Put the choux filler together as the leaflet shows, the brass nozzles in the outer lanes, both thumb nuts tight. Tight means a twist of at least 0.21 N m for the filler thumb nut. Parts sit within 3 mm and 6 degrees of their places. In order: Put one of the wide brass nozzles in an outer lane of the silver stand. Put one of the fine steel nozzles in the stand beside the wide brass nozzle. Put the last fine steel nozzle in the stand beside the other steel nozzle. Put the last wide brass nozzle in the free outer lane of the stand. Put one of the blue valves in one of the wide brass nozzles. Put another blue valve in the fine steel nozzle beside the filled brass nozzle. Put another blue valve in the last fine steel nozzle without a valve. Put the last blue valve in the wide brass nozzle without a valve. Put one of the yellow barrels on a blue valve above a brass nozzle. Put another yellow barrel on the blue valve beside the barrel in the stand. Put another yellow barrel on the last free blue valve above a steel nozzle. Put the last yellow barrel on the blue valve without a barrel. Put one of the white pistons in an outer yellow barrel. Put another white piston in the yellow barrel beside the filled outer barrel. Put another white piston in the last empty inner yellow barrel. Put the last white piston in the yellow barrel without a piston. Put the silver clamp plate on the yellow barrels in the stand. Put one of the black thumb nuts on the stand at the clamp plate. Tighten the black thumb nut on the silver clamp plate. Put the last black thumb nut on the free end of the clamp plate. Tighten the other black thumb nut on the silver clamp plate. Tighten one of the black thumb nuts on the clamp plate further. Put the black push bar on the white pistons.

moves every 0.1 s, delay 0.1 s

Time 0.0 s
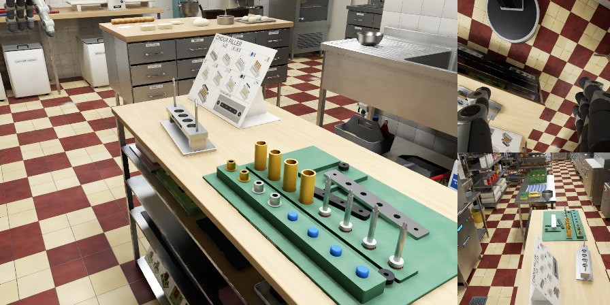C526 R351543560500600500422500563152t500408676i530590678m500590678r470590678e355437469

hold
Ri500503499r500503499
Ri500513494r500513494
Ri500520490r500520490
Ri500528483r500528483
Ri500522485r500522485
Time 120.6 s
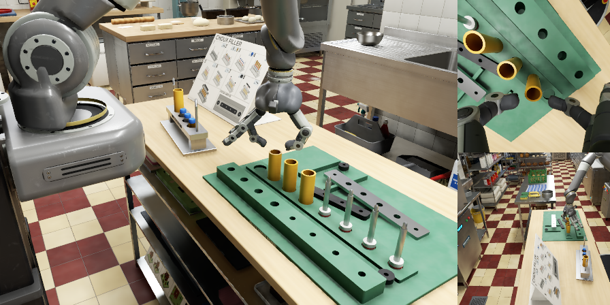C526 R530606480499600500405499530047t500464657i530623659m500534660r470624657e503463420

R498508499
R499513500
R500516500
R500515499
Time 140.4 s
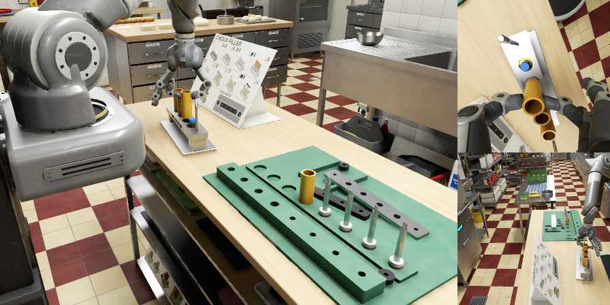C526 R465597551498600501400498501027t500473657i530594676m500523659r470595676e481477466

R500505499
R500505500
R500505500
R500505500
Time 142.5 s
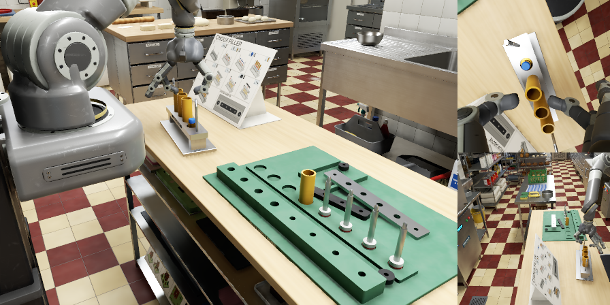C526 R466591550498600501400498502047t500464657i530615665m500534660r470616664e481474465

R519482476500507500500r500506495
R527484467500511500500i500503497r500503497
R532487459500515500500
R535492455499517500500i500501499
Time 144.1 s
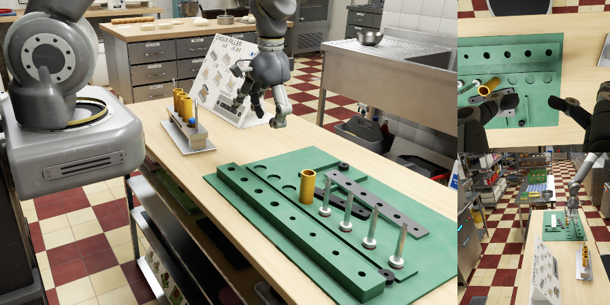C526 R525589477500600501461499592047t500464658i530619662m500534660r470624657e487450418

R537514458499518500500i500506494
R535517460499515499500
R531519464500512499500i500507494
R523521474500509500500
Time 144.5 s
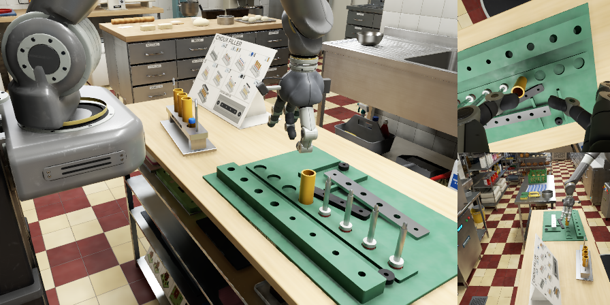C526 R541596458500600500486500599047t500464658i530619662m500534660r470624657e493453412

R514522484499506500500i500503497
R507520493i500503497
R502514498
R500507500500500499500i500505496
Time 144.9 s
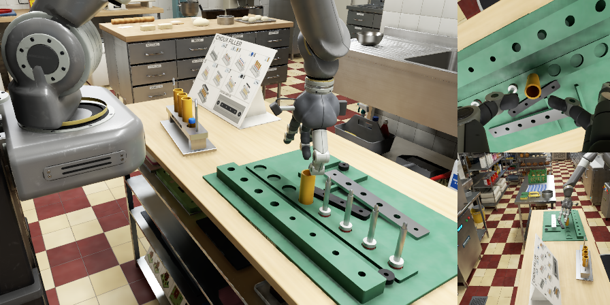C526 R547605452499600500494500600047t500464658i530621660m500534660r470624657e500458411

hold
Ri500503497
hold
hold
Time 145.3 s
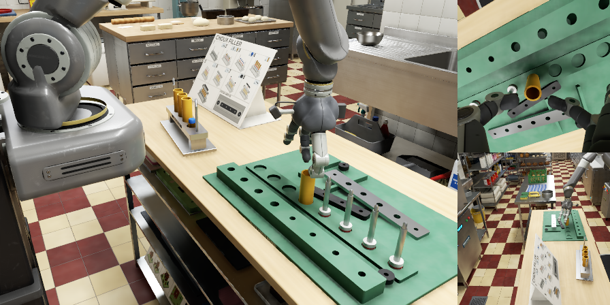C526 R547606452500600500494500600047t500464658i530625657m500534660r470624657e501459412

hold
R499504500
R499509500501500500500
R499514500
R500517500
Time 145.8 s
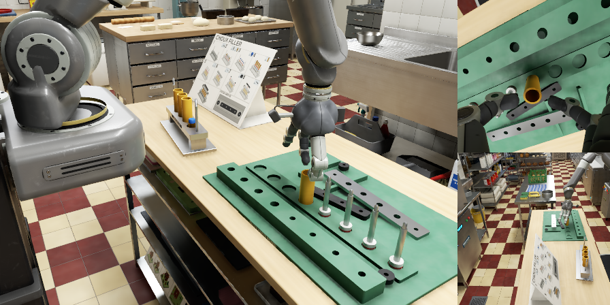C526 R547609452500600500494500600047t500464658i530625657m500534660r470624657e502460412

R500515501
R500511500
R500505499
hold
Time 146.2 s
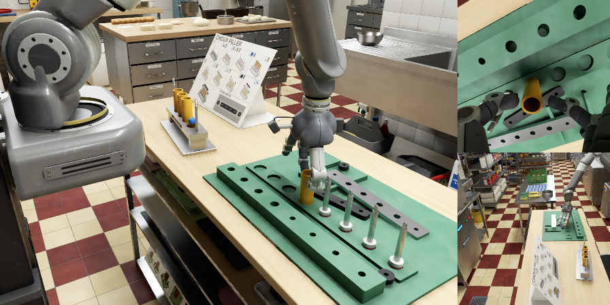C526 R547615452500600500494499600047t500464658i530625657m500534660r470624657e505464413

hold
hold
Rt500504500m500495500
hold
Rm500495500
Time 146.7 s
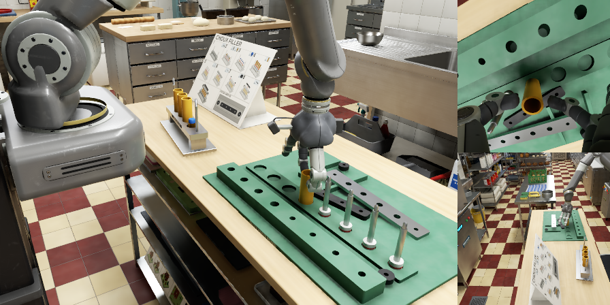C526 R547615452500600501494499600044t500465658i530625657m500532660r470624657e505464414

Rt500506500m500495500
Rm500495500
Rt500505500m500495500
Rm500495500
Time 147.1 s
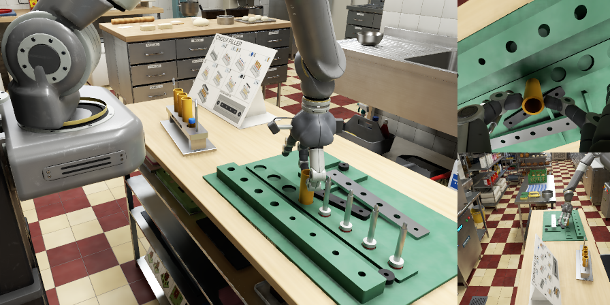C526 R547615452500600501494499600032t500470658i530625657m500526660r470624657e505464414

Rt500498500m500499500
Rt500503498i500497503m500493497r500497503
Rt500507495i500493506m500487493r500493506
Rt500512494m500482491r500493506
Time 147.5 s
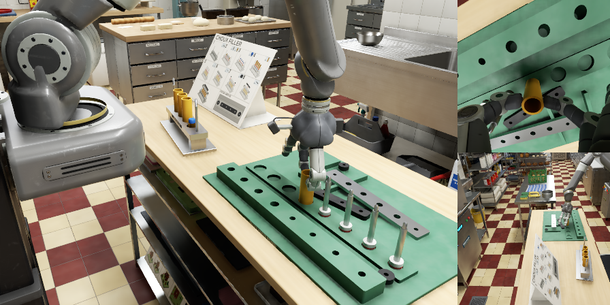C526 R547615452500600501494499600029t500471658i530624658m500523660r470623658e505464413

Ri500492506m500484492r500492506
R500498500t500512496i500492506m500483493r500492506
R500495500i500492506r500492506
R500491500i500492505m500482492r500492505
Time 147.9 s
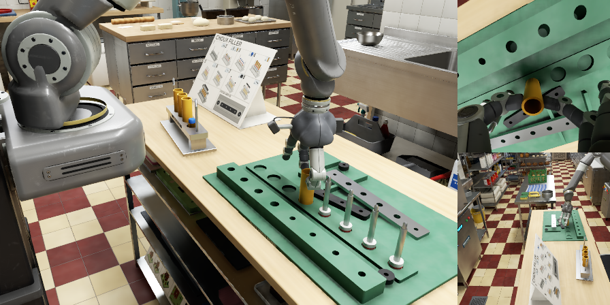C526 R547614452500600501494499600027t500473657i530614665m500522659r470613666e505464413

R500488500i500492505r500492505
R500487500i500492505r500492505
R500490500i500492505r500492505
R500494500i500492504r500493504
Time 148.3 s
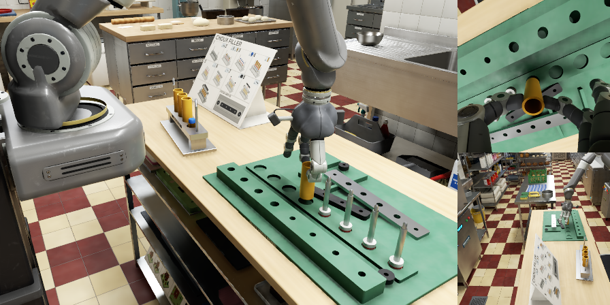C526 R547609452500600501494499600027t500473657i530605672m500523659r470604672e503461412

hold
hold
Ri500496502r500498501
hold
hold
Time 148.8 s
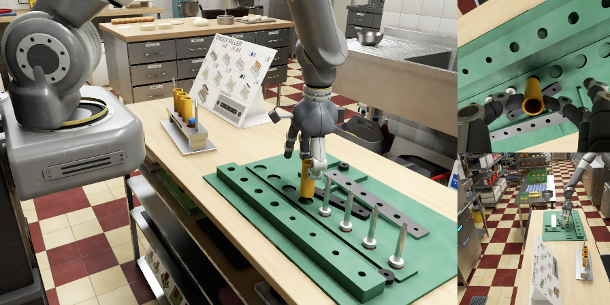C526 R547608452500600501494499600027t500473657i530596676m500523659r470598675e502460412

R499494501
R496488504500499500500
R490482510500497500500
R484478517500495500500
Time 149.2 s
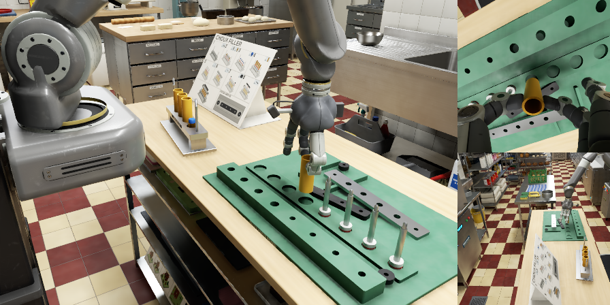C526 R545605453500600501493499600027t500473657i530595677m500523659r470598676e501459411

R477476526500492500500
R471476534500490500500
R468478541500487500500
R468480544500485500500
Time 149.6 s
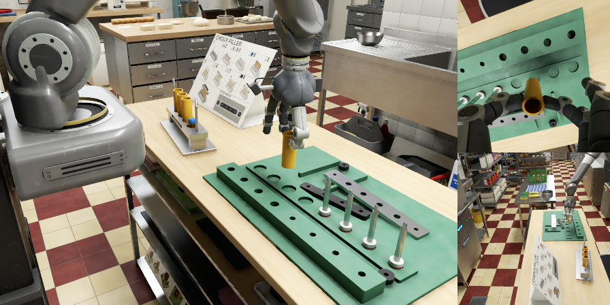C526 R534594466500600501479499598027t500473657i530595677m500523659r470598676e492452414

R468482546500484501500
R469483548500483501500e494500514
R470485549500482500500e497503516
R470486550500481500500
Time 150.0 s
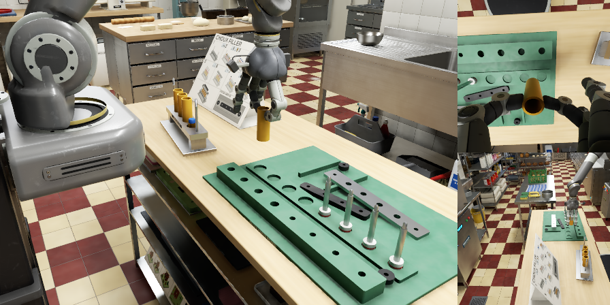C526 R520586487500600501455499589027t500473657i530595677m500523659r470598676e487450421

R470487551500481501500
R470489551501481501500
R470490550501481500500
R469491550500481500500
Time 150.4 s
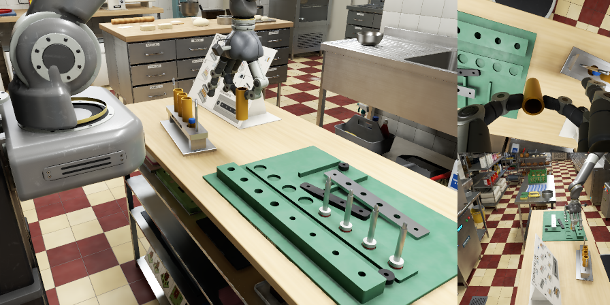C526 R507580510499600501430499572027t500473657i530595677m500523659r470598676e486453431

R466493550500482500500
R464495547501483500500
R460499540501484500500
R457503533501485500500
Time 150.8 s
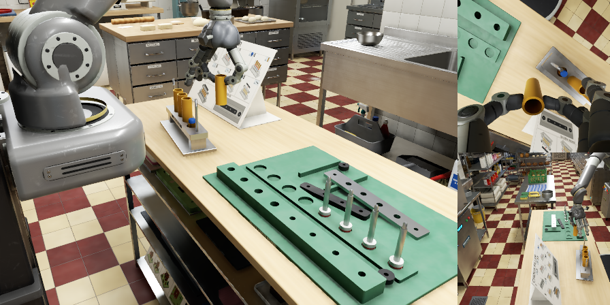C526 R491578532499600500413499550027t500473657i530595677m500523659r470598676e485459444

R457511522501488500500
R461518512501491500500
R472523503501493501500
R483526499501495501500
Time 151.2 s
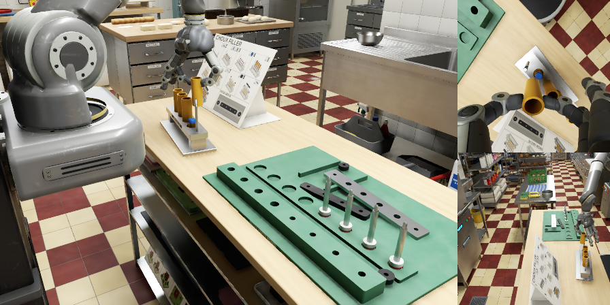C526 R473584540499600500406499534027t500473657i530595677m500523659r470598676e481464454

R493522499
R498515499
R500507499500500500500
hold
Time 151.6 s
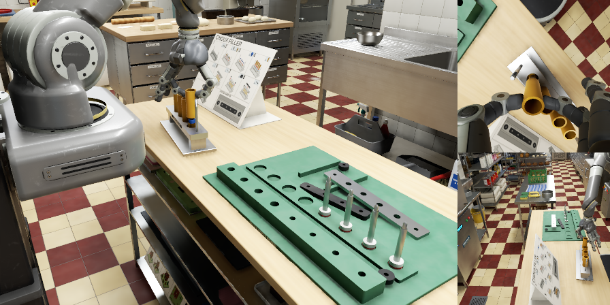C526 R470592540499600501405498531027t500473657i530595677m500523659r470598676e481467458

hold
hold
R500501500501500500500
R500503500
R501504499
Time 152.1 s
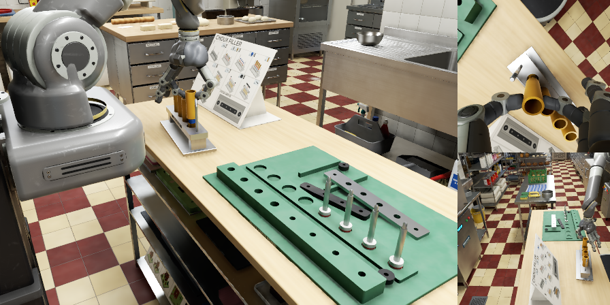C526 R470593540499600501405498531027t500473657i530595677m500523659r470598676e481467458

R501505499
R500505500
R499505500
R500505500
